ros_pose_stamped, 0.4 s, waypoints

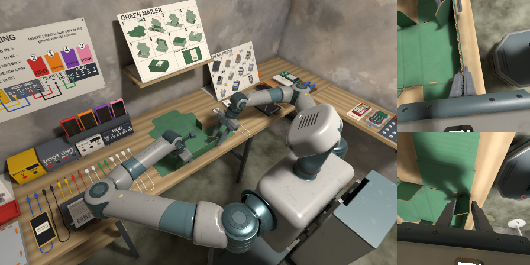R 541 -106 41, 8 42 -90, -100 0 -9, 43. L 528 80 28, 8 -42 -91, -100 0 -9, 3. Base. Camera -53 494 951, 55 -44 -71, -61 -79 2
right_pose: {position: {x: 0.5413, y: -0.1063, z: 0.0405}, orientation: {x: -0.696, y: 0.684, z: 0.121, w: 0.181}}
right_gripper: {position: 0.0430}
left_pose: {position: {x: 0.5285, y: 0.0800, z: 0.0282}, orientation: {x: 0.684, y: -0.696, z: 0.180, w: 0.121}}
left_gripper: {position: 0.0026}
base: {forward: 0.0000, left: 0.0000, turn_left: 0.000}

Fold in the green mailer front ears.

right_pose: {position: {x: 0.5287, y: -0.0920, z: 0.0392}, orientation: {x: -0.696, y: 0.684, z: 0.122, w: 0.181}}
right_gripper: {position: 0.0280}
left_pose: {position: {x: 0.5281, y: 0.0796, z: 0.0273}, orientation: {x: 0.683, y: -0.697, z: 0.180, w: 0.123}}
left_gripper: {position: 0.0003}
